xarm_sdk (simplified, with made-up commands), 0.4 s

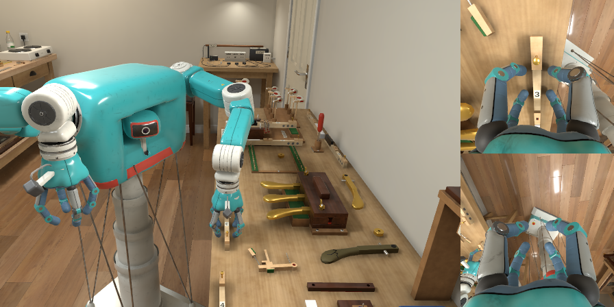R 304 -439 1069, -1 0 -100, -94 35 1, 42, tips 0 -27 123, 27 0 123, 0 28 123, -27 0 123. L 453 -88 872, 0 0 -100, -26 -97 0, 49, tips 0 31 123, 31 0 123, 0 -31 123, -31 0 123. Base. Camera 845 -792 1460, -44 80 -41, 87 49 2
right.set_servo_cartesian([304.4, -438.6, 1069.1, 179.5, 0.0, -110.5])
right.set_gripper_position(280)
right.move_thumb(0.0, -27.3, 123.0)
right.move_index(27.1, 0.0, 123.0)
right.move_middle(0.0, 27.7, 122.7)
right.move_ring(-27.4, 0.0, 123.1)
left.set_servo_cartesian([452.9, -87.7, 871.5, -179.9, -0.1, -15.1])
left.set_gripper_position(330)
left.move_thumb(0.0, 31.0, 123.0)
left.move_index(31.3, 0.0, 123.4)
left.move_middle(0.0, -31.4, 123.3)
left.move_ring(-30.9, 0.0, 122.9)
base.move(0.0, 0.0, 0.0)

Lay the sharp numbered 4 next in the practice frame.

right.set_servo_cartesian([317.3, -431.9, 1064.0, 179.5, 0.0, -101.3])
right.set_gripper_position(333)
right.move_thumb(0.0, -31.3, 123.0)
right.move_index(31.1, 0.0, 123.0)
right.move_middle(0.0, 31.6, 122.7)
right.move_ring(-31.4, 0.0, 123.1)
left.set_servo_cartesian([453.5, -87.8, 871.2, -179.9, -0.1, -15.1])
left.set_gripper_position(167)
left.move_thumb(0.0, 19.0, 123.0)
left.move_index(19.3, 0.0, 123.4)
left.move_middle(0.0, -19.4, 123.3)
left.move_ring(-19.9, 0.0, 122.9)
